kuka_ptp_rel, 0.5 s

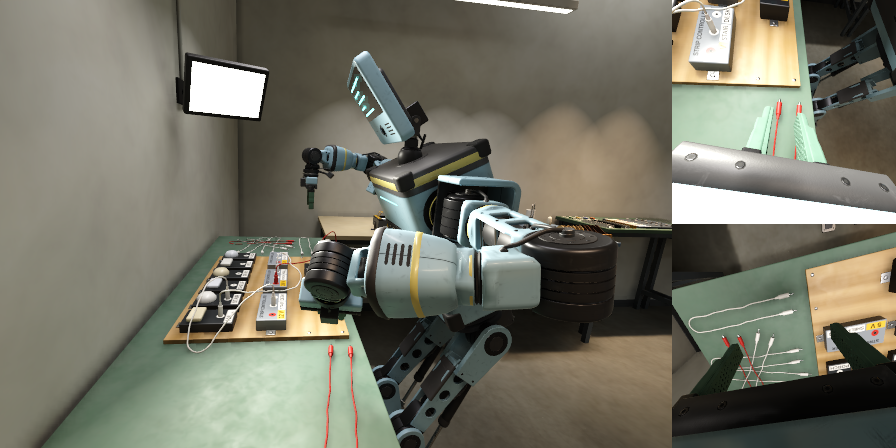R joints 51 104 -16 113 106 -94 18, 354 -506 219, 0 0 -100, 0 100 0, 110. L joints 116 86 -100 117 -49 70 -83, 357 305 120, -14 -69 -71, -98 21 -2, 27. Torso joints 417. Base. Camera 454 924 443, -15 -97 -21, -99 14 5

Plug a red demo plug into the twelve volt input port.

R: PTP_REL {A1 0.19, A2 0.15, A3 -0.19, A4 0.14, A5 0.09, A6 0.09, A7 0.04}
L: PTP_REL {A1 -6.91, A2 -0.46, A3 -3.48, A4 -2.46, A5 2.50, A6 -7.37, A7 -8.20}
